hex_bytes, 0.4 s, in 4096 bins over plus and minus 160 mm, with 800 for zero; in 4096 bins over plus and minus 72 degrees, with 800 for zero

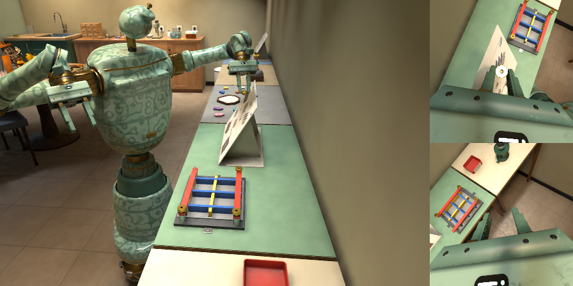R -374 318 755, 43 76 -49, -75 0 -66, 46. L 116 352 1182, 4 84 -54, -100 1 -6, 24. Base. Camera 652, -1 45 89, 100 2 0

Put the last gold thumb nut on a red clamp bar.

800800800800800800953AA0B80A187657FD8E3FFF800800800
